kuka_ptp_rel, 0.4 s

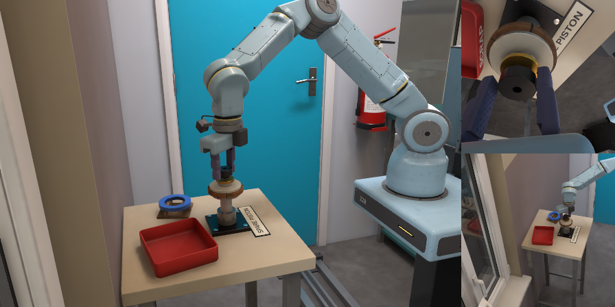R joints 28 40 48 95 -53 70 -120, 591 25 139, 0 1 -100, -75 -66 -1, 43. Torso joints 511. Camera 774 805 442, -22 -92 -32, -97 25 -4

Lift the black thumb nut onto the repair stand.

PTP_REL {A1 -5.92, A2 -3.08, A3 -7.81, A4 0.78, A5 6.76, A6 -3.36, A7 42.65}
